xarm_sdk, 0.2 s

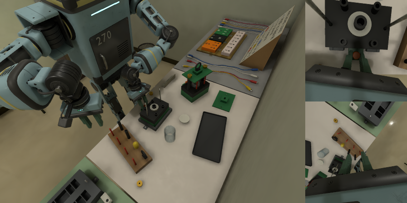R 380 -392 280, 0 0 -100, -71 -71 0, 29. L 333 -101 44, 34 -5 -94, -16 -99 0, 21. Base. Camera 766 -492 731, -45 48 -75, 80 60 -10
right.set_servo_cartesian([380.4, -392.5, 279.7, -180.0, 0.0, -44.9])
right.set_gripper_position(226)
left.set_servo_cartesian([332.7, -101.5, 44.1, -180.0, -19.9, -9.2])
left.set_gripper_position(162)
base.move(0.0, 0.0, 0.0)

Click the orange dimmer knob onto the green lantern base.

right.set_servo_cartesian([380.4, -392.4, 279.1, -180.0, 0.0, -44.9])
left.set_servo_cartesian([331.8, -101.4, 42.1, -180.0, -19.8, -9.2])
left.set_gripper_position(277)
